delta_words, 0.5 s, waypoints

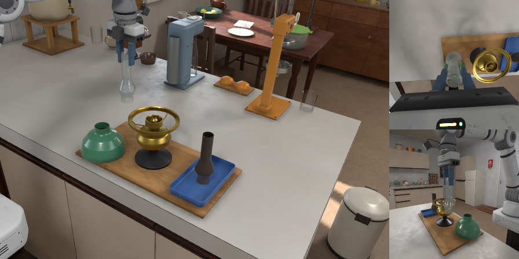R -188 432 1079, 0 100 -1, 86 0 -50, 33. Base. Camera 734, 4 53 85, 100 -8 0

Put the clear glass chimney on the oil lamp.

R right 65 up 46 near 81 tipaway 0 close 8 B500500500
